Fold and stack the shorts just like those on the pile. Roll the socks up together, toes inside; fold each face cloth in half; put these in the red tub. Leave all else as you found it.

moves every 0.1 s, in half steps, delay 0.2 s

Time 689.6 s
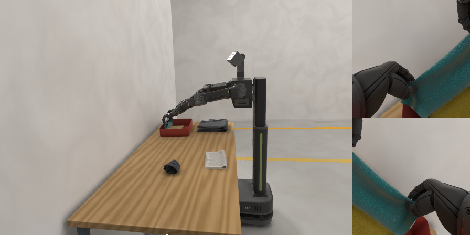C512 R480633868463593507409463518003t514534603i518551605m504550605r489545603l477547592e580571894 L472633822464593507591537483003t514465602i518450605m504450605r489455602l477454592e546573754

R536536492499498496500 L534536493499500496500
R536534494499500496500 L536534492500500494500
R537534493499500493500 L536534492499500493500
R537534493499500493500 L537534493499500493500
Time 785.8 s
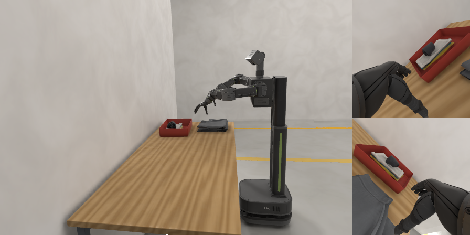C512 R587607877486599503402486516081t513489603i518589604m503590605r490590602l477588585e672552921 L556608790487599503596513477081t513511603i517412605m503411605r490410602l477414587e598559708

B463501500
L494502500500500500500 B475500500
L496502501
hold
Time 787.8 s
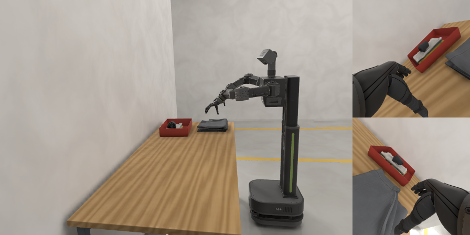C512 R603607873486599503402486516081t513489603i518589604m503590605r490590602l477588585e689552917 L572608786487599503596513477081t513511603i517412605m503411605r490410602l477414587e615559705

hold
hold
hold
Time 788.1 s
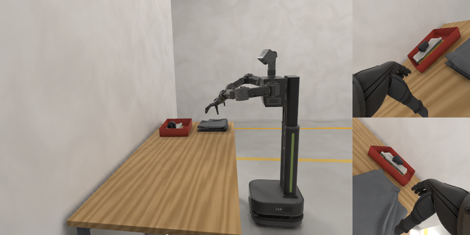C512 R603607873486599503402486516081t513489603i518589604m503590605r490590602l477588585e689552917 L572608786487599503596513477081t513511603i517412605m503411605r490410602l477414587e615559705

hold
hold
hold
hold
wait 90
done
